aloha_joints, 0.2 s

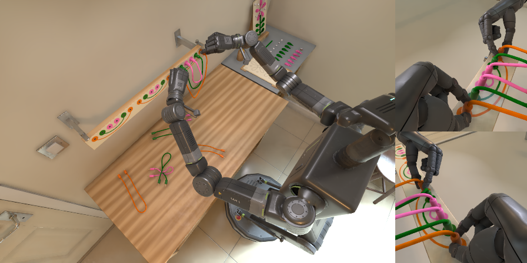R joints 73 23 -26 60 104 -51 -78, 695 -129 472, 71 52 -46, -1 67 74, 1, tips 16 35 124, 17 58 125, 7 45 63, -10 43 56, -22 42 51. L joints 70 16 -26 68 88 -43 -68, 692 49 473, 76 -48 -44, 0 67 -74, 0, tips 13 -36 124, 23 -56 126, 6 -45 63, -10 -43 56, -22 -42 51. Torso joints 333. Base. Camera 207 465 1100, 32 -35 -88, -76 -65 -2
[1.222, 0.271, -0.456, 1.187, 1.532, -0.746, -1.181, 0.00, 0.013, -0.036, 0.124, 0.023, -0.056, 0.126, 0.006, -0.045, 0.063, -0.010, -0.043, 0.056, -0.022, -0.042, 0.051, 1.272, 0.404, -0.449, 1.056, 1.809, -0.891, -1.356, 0.01, 0.016, 0.035, 0.124, 0.017, 0.058, 0.125, 0.007, 0.045, 0.063, -0.010, 0.043, 0.056, -0.022, 0.042, 0.051, 0.333, 0.000, 0.000, 0.000]

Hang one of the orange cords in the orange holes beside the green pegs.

[1.233, 0.256, -0.449, 1.145, 1.547, -0.751, -1.218, 0.00, 0.017, -0.061, 0.113, 0.020, -0.032, 0.114, 0.006, -0.045, 0.063, -0.011, -0.043, 0.056, -0.021, -0.041, 0.052, 1.286, 0.386, -0.445, 1.007, 1.813, -0.897, -1.389, 0.00, 0.018, 0.060, 0.114, 0.021, 0.034, 0.114, 0.007, 0.045, 0.063, -0.010, 0.042, 0.056, -0.021, 0.042, 0.051, 0.333, 0.000, 0.000, 0.000]
